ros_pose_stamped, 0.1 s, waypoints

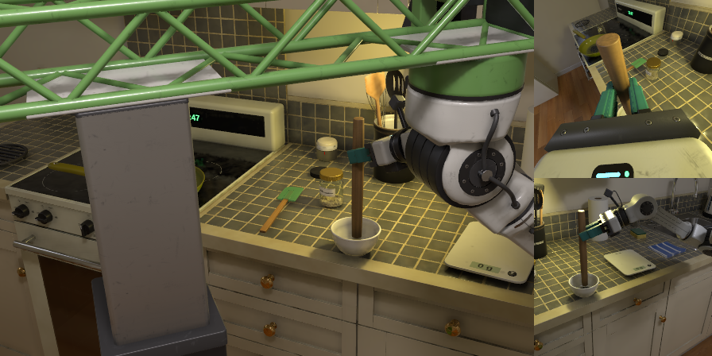R 415 488 240, -32 86 -40, 94 35 -1, 24. Camera -144 -704 783, 26 87 -41, 95 -30 -4
pose: {position: {x: 0.4146, y: 0.4884, z: 0.2396}, orientation: {x: -0.480, y: -0.686, z: -0.309, w: 0.451}}
gripper: {position: 0.0244}

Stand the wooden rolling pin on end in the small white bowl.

pose: {position: {x: 0.4146, y: 0.4884, z: 0.2196}, orientation: {x: -0.477, y: -0.690, z: -0.311, w: 0.447}}
gripper: {position: 0.0000}
